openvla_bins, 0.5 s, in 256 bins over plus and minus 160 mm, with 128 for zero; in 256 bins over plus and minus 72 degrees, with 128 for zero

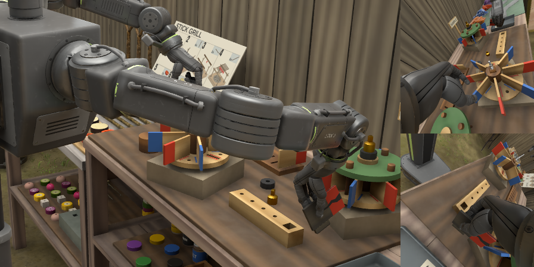R 225 153 1304, 22 95 21, -64 -2 77, 1, tips 13 31 104, 18 46 106, 4 43 105, -11 40 103, -23 41 92. L -34 -96 1660, -7 98 19, -97 -11 22, 17, tips 13 -19 105, 13 -60 105, 6 -37 62, -8 -34 55, -17 -33 50. Base. Camera 705, 3 -93 -36

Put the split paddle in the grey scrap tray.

177 162 74 98 76 85 2 128 128 128 128 128 128 128 128 128 128 128 128 128 128 128 128 128 128 128 128 128 53 128 128 128 128 128 128 128 128 128 128 128 128 128 128 128 128 128 128
